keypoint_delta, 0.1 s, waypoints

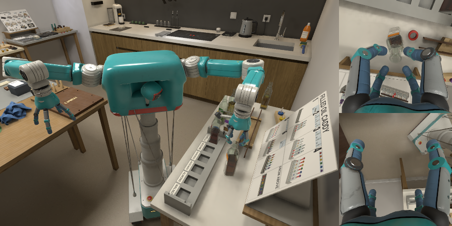R -483 487 668, 0 100 0, 99 0 17, 126, tips 0 -73 123, 72 0 123, 0 72 123, -72 0 123. L 270 569 628, 0 100 0, -45 0 89, 43, tips 0 28 123, 29 0 123, 0 -28 123, -29 0 123. Base. Camera 1627, -1 57 82, 100 2 0

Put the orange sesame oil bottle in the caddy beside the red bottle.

R501500500499499499499500499 L500524499506500490495500510t500494500i495500500m500506500r506500500 B500500500
